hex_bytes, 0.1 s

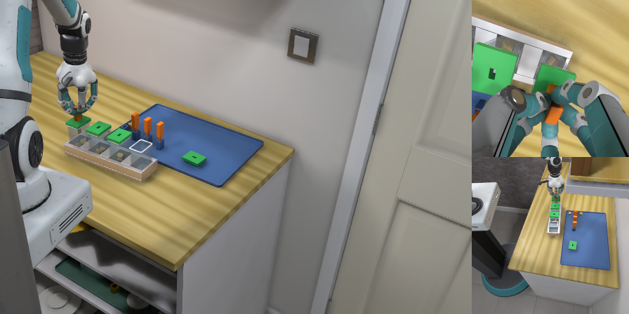R -385 752 1299, -5 100 3, -50 -5 87, 10, tips 0 -10 145, 15 -6 146, 8 11 146, -10 12 146, -9 -4 144. Base. Camera 894, 4 56 83, 100 -8 0

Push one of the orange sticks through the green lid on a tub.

80A7F482C800800800CC48008008008008008007FC8138197F47F87FF8207DB7E5800800800
